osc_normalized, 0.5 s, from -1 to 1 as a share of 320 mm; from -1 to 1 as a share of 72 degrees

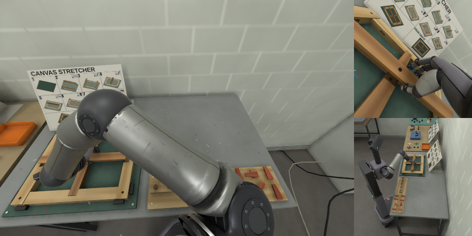R 548 23 47, 18 -6 -98, 73 -66 17, 24, tips 14 18 105, 28 54 104, 4 55 105, -11 55 102. Base. Head -43 48. Camera 109 -54 587, 49 -46 -74, -68 -73 0

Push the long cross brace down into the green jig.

[0.000, -0.002, 0.000, 0.000, 0.000, 0.000, 0.79, 0.004, -0.019, 0.017, 0.000, 0.004, 0.004, 0.000, 0.005, 0.001, 0.000, 0.000, 0.000, 0.000, 0.000, 0.000, 0.000, 0.000]
